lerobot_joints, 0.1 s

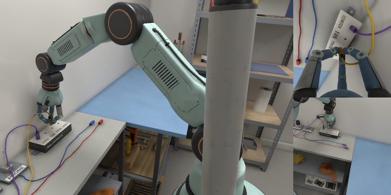R joints -7 34 81 0 46 -7, 601 75 96, 18 4 -98, 96 23 19, 8, tips 0 -16 146, 9 5 147, -9 5 147. Torso joints 258. Base. Camera -88 482 556, 46 -78 -42, -84 -54 7
{"j1.pos": -6.5, "j2.pos": 33.7, "j3.pos": 81.1, "j4.pos": 0.2, "j5.pos": 45.8, "j6.pos": -7.1, "grip.pos": 6, "thumb_x.pos": 0.0, "thumb_y.pos": -16.1, "thumb_z.pos": 146.3, "index_x.pos": 9.0, "index_y.pos": 4.6, "index_z.pos": 146.8, "middle_x.pos": -8.6, "middle_y.pos": 5.0, "middle_z.pos": 147.1, "t1.pos": 258.1, "forward.pos": 0.0, "left.pos": 0.0, "turn_left.pos": 0.0}

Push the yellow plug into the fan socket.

{"j1.pos": -7.5, "j2.pos": 34.6, "j3.pos": 80.1, "j4.pos": -0.7, "j5.pos": 46.0, "j6.pos": -4.1, "grip.pos": 5, "thumb_x.pos": 0.0, "thumb_y.pos": -0.1, "thumb_z.pos": 138.3, "index_x.pos": -12.0, "index_y.pos": -6.4, "index_z.pos": 132.8, "middle_x.pos": 12.5, "middle_y.pos": -7.0, "middle_z.pos": 132.1, "t1.pos": 258.0, "forward.pos": 0.0, "left.pos": 0.0, "turn_left.pos": 0.0}
